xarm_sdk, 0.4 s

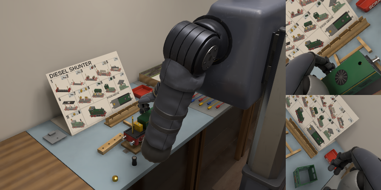R 439 -299 262, 0 0 -100, 94 34 0, 32, tips 15 23 124, 24 70 125, 6 70 125, -10 40 66, -21 39 60. L 401 -31 111, 0 2 -100, -100 2 0, 45, tips 15 -15 124, 23 -75 125, 6 -75 125, -10 -42 56, -22 -42 51. Base. Camera -257 766 774, 58 -66 -48, -75 -66 0
right.set_servo_cartesian([438.7, -299.2, 261.8, -179.9, -0.1, 109.9])
right.set_gripper_position(282)
right.move_thumb(14.9, 23.3, 124.0)
right.move_index(24.0, 70.1, 125.2)
right.move_middle(6.1, 70.1, 125.0)
right.move_ring(-9.7, 40.0, 66.2)
right.move_little(-21.0, 39.0, 59.8)
left.set_servo_cartesian([401.3, -30.7, 110.9, -180.0, 1.2, -91.0])
left.set_gripper_position(397)
left.move_thumb(15.3, -15.4, 124.3)
left.move_index(23.4, -75.1, 125.4)
left.move_middle(6.2, -75.3, 125.2)
left.move_ring(-9.9, -42.1, 56.1)
left.move_little(-22.0, -42.0, 51.1)
base.move(0.0, 0.0, 0.0)

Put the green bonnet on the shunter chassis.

right.set_servo_cartesian([439.3, -299.2, 261.6, -179.8, -0.1, 109.9])
right.set_gripper_position(280)
right.move_thumb(15.1, 22.7, 124.0)
right.move_index(23.9, 69.5, 125.1)
right.move_middle(6.1, 70.2, 125.0)
right.move_ring(-9.8, 40.0, 65.9)
right.move_little(-21.5, 39.1, 59.1)
left.set_servo_cartesian([400.9, -31.6, 112.0, -181.3, 3.2, -91.5])
left.set_gripper_position(265)
left.move_thumb(17.0, -33.7, 121.3)
left.move_index(22.7, -65.9, 123.2)
left.move_middle(6.0, -67.1, 123.0)
left.move_ring(-10.0, -41.9, 56.1)
left.move_little(-21.7, -42.0, 51.3)
